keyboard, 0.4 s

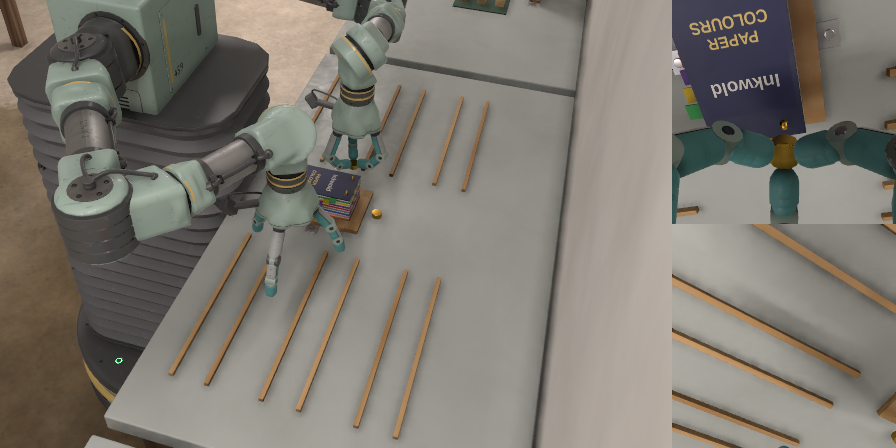R -57 848 824, 0 100 1, 30 -1 95, 142, tips 0 -82 147, 71 41 147, -71 41 147. L 52 868 1074, 0 100 0, -5 0 100, 14, tips 0 16 132, 13 -8 132, -13 -7 132. Base. Camera 968, 1 69 72, 100 -2 0

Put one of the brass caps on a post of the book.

L> f15 x14
